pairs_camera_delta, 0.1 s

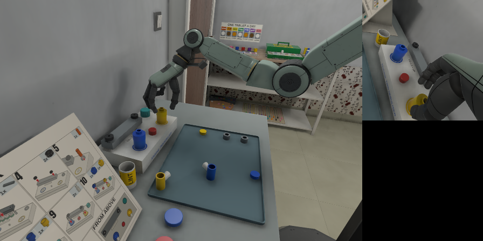R -68 -53 820, -4 87 48, -93 14 -34, 51, tips 20 21 149, 31 91 150, 8 91 150, -13 48 79. Base. Camera 1291, 4 -87 -49

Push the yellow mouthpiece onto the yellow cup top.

position x=+15 y=+27 z=-41 rotation rx=-0.1 ry=+2.2 rz=+1.2 grip=-1 thumb thumb_x=+0 thumb_y=+1 thumb_z=+0 index index_x=+0 index_y=+0 index_z=+0 middle middle_x=+0 middle_y=+0 middle_z=+0 ring ring_x=+0 ring_y=+0 ring_z=+0 | base forward=+0 left=+0 turn_left=+0.0
